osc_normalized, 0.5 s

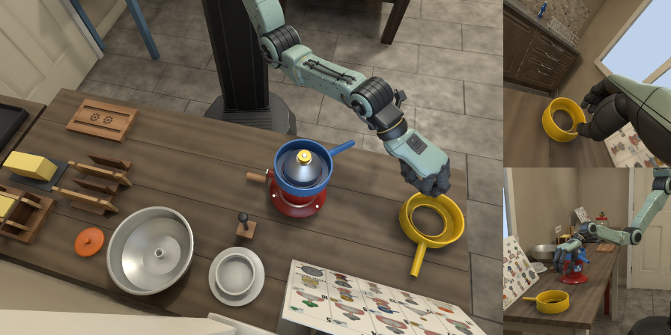R 715 503 155, 25 23 -94, 68 65 34, 32, tips 19 30 149, 31 82 150, 8 81 150, -13 49 79. Base. Camera 1028 131 847, -46 -6 -88, -2 100 -6

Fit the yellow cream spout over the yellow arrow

[0.031, 0.074, -0.315, -0.007, 0.002, 0.094, 0.44, 0.000, 0.000, 0.000, 0.000, 0.000, 0.000, 0.000, 0.000, 0.000, 0.000, 0.000, 0.000, 0.000, 0.000, 0.000]
